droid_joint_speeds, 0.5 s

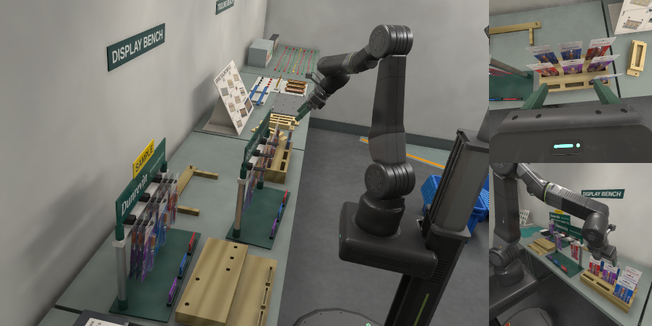R joints 57 29 81 35 55 -73, 399 -422 261, 56 1 -83, 0 -100 -1, 91. Torso joints 524. Base. Camera 333 1250 880, 14 -87 -47, -97 -21 10

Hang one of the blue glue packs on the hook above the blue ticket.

[0.19, 0.44, -0.50, 0.03, 0.17, -0.18, 0.17, 0.000, 0.000, 0.000, 0.000]
